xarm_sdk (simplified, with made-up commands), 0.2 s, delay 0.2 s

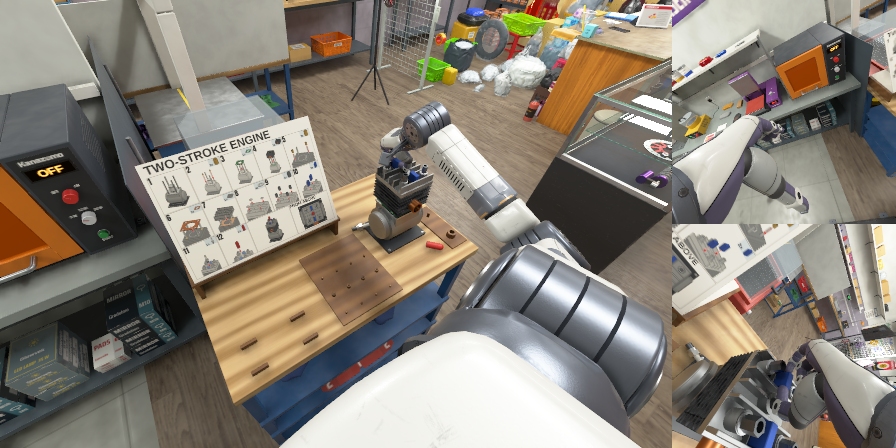R 478 -651 234, -5 -37 -93, 99 -17 1, 9, tips 17 31 106, 17 66 107, 7 45 63, -10 43 56, -22 42 51. L 394 468 514, 0 -17 -98, -100 -1 0, 96, tips 15 12 123, 21 -106 124, 4 -106 125, -13 -107 122, -28 -104 102. Base. Head -44 47. Camera 106 -54 725, 49 -48 -73, -70 -72 0
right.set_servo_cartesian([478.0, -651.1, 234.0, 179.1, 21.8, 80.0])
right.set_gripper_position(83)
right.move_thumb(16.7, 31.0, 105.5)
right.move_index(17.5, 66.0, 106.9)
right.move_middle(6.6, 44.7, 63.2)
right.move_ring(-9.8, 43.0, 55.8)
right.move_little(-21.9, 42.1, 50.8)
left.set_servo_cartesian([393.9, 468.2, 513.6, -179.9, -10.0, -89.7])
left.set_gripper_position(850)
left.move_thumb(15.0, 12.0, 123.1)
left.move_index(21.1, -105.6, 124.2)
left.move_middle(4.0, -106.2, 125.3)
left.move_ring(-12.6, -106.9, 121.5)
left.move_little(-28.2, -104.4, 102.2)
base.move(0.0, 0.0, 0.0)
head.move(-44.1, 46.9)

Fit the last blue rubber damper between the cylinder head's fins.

right.set_servo_cartesian([477.8, -650.9, 234.5, 179.9, 19.8, 80.0])
right.set_gripper_position(129)
right.move_thumb(16.7, 28.0, 105.5)
right.move_index(17.4, 70.1, 107.0)
right.move_middle(6.6, 44.8, 63.2)
right.move_ring(-10.4, 43.1, 55.8)
right.move_little(-21.4, 42.1, 50.9)
left.set_servo_cartesian([395.5, 466.5, 513.8, -180.0, -10.0, -89.7])
base.move(0.0, -0.1, 0.0)
